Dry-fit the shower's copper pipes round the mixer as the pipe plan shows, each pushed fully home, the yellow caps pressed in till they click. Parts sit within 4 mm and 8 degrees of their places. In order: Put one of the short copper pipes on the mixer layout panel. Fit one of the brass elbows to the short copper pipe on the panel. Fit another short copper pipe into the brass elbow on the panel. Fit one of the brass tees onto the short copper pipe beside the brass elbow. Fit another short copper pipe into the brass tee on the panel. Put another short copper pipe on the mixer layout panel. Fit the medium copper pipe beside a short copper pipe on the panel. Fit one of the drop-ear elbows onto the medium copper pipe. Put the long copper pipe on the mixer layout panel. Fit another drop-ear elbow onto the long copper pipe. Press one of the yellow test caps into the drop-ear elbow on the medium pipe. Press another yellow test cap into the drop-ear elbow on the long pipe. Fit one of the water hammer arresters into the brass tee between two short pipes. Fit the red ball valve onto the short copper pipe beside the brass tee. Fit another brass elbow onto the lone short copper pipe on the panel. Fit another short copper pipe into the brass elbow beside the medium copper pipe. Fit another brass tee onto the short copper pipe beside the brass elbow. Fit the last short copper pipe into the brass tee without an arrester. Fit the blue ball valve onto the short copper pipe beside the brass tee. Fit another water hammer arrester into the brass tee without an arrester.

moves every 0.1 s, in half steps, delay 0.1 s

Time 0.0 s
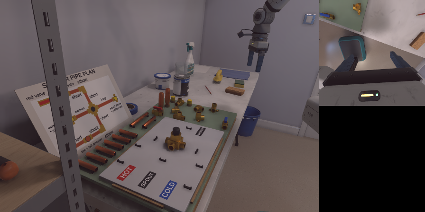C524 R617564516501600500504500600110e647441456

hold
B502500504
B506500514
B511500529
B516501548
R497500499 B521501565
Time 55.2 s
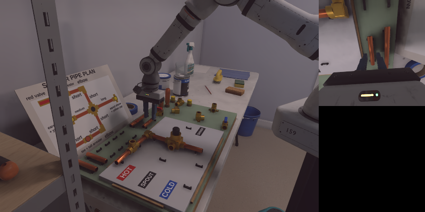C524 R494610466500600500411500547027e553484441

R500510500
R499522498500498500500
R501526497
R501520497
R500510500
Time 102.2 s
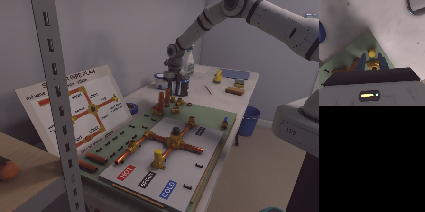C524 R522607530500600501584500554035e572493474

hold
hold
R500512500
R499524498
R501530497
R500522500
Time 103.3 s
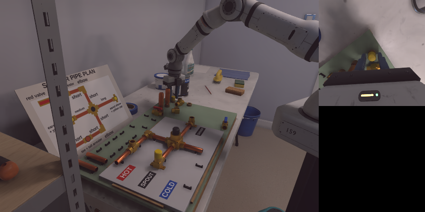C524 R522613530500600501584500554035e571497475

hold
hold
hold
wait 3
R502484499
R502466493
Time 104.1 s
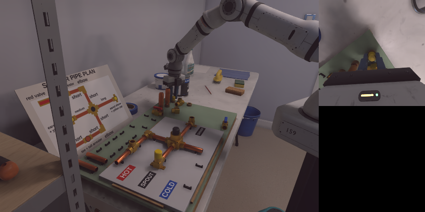C524 R522613530500600501584500554023e572496475

R507442472
R513430444
R520434411
R525452384499500498500
R528474365
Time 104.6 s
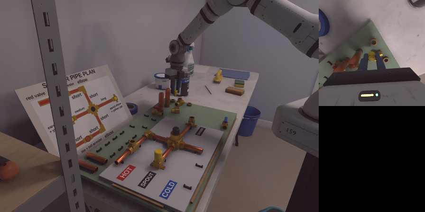C524 R525599517500600501584500554023e575477464

R530488358
R531498356
R532498358
R530498363
R529498372
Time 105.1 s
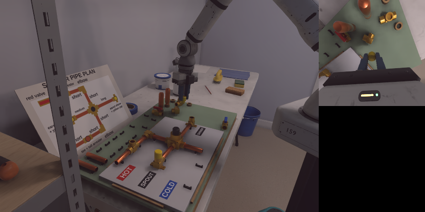C524 R533596482500600501584499554023e577461447

R524500393
R518504416
R512508446
R507510467
hold
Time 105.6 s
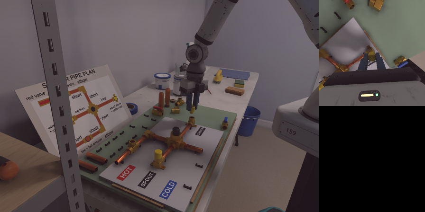C524 R538597460500600501584499554023e576456438

R500504496
hold
hold
hold
hold
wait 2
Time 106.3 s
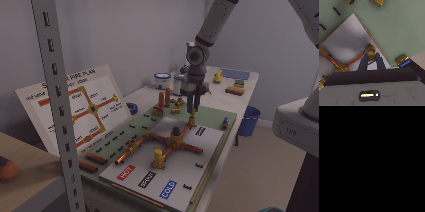C524 R538598459500600500584500554023e576457438

R500504500
R500506500
R498508501
R498508501
R500510500
R502512499
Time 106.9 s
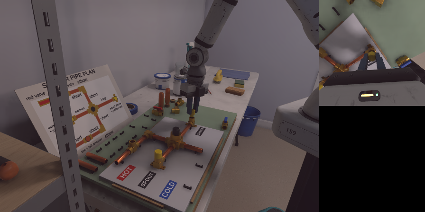C524 R538600459500600501584500554023e575458438

R502512499
R500512500
R500512500
R500512500
R500512500
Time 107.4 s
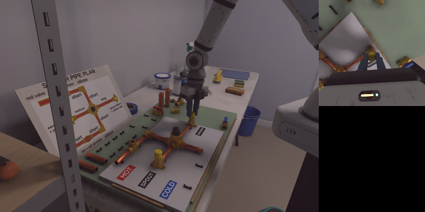C524 R538603459500600500584500554023e573460439

R500512500
R500514500
R500500500
hold
hold
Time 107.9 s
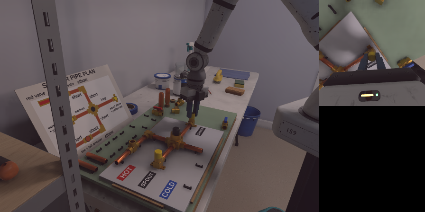C524 R538603459500600500584500554023e573460440

R500500500
hold
hold
R500500500500500500515
R500498500500500500509
hold
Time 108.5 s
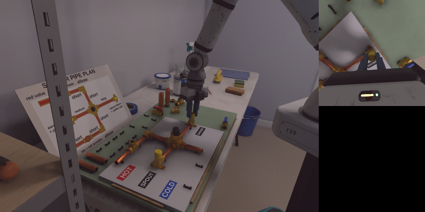C524 R538603459500600500584500554025e573460440

hold
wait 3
R498488501
R496474506
R484464521501496502500
R469464537500492500504
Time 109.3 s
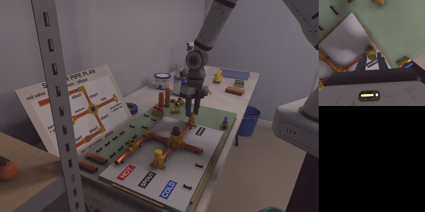C524 R537600460500600501584500554032e575458439

R447470563500488500500
R431476584500484500500
R421480596500482500500
R420480599500482500500
R424480593500482500500
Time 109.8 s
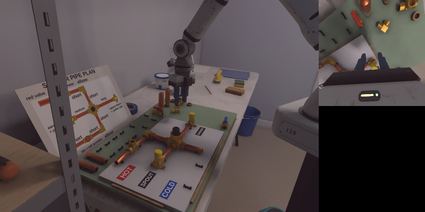C524 R522593478500600500577500564036e572465446

R431482584500484500500
R444488568503486501500
R456494553503490501500
R470500535501492502500
R481502522500496500500
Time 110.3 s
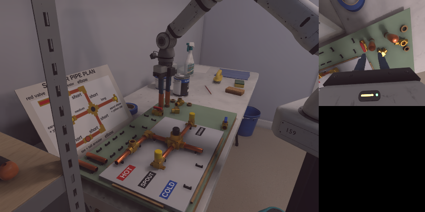C524 R507590496500600501568499573036e567475453

hold
R497500503
hold
hold
hold
hold
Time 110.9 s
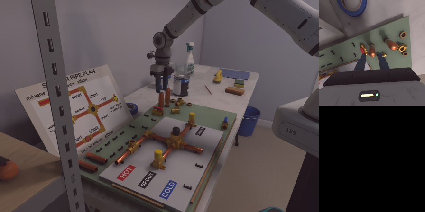C524 R506591498501600501568499574036e566476454

R500512500
R500528500
R500546500
R500552500
R500544500
R500528500
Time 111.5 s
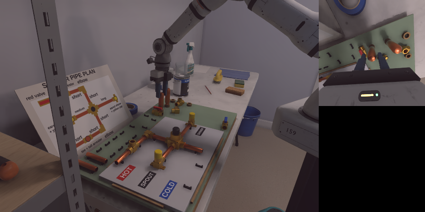C524 R506600498501600501568499574036e563482456

R500512500
hold
hold
R500500500500500500464
hold
hold
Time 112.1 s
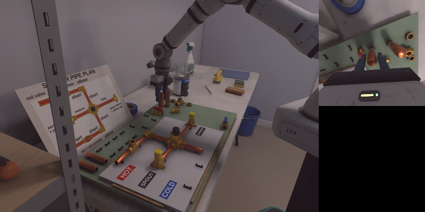C524 R506602498501600501568499574035e563483456

hold
hold
hold
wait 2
R500484500
R499468496
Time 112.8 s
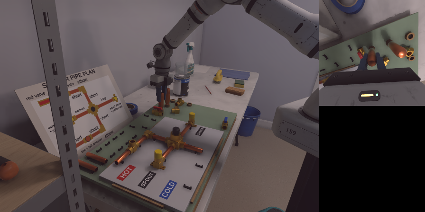C524 R506602498501600501568499574024e563482456

R494442483
R490428463
R482436436
R476460413
R469482390
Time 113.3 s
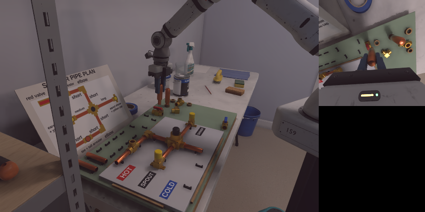C524 R503588486500600501568499574024e565472447

R464490375
R462494365
R460494365
R463496367
R463494367
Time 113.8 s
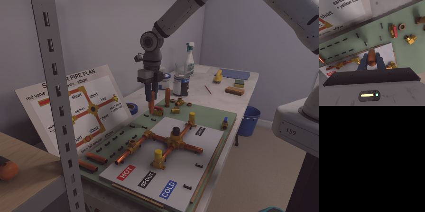C524 R493586454500600501568499574024e561468430

R463494367
R461494367
R464496377
R468498388
R474500407
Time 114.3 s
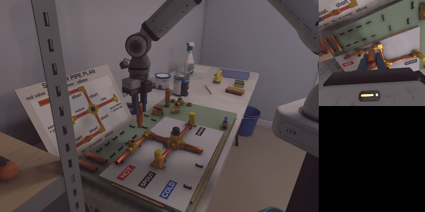C524 R484585422500600501568499574024e556468414

R479502427
R488506451
R494508472
R498506488
hold
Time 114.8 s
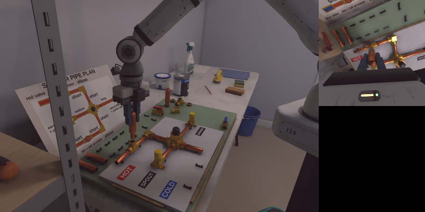C524 R481587411500600501568499574024e554470408

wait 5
R500500500
R500504500
R500506500
R501508502
R501508502
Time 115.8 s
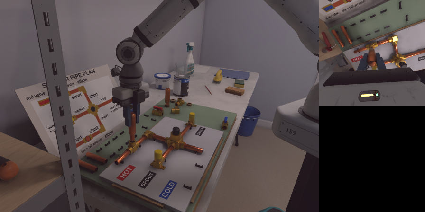C524 R481588411500600501568499574024e554471408

R501510502
R500512500
R500512500
R500512500
R500510500
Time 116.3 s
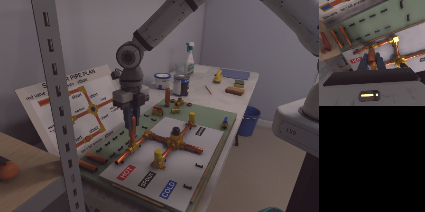C524 R481591411500600501568499574024e552473408

R500510500
R500510500
R500510500
hold
hold
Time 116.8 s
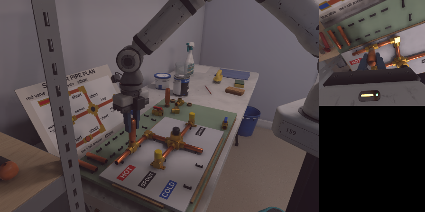C524 R481593411500600501568499574024e551474408

R500502500501500502515
R500502500501500502509
hold
hold
hold
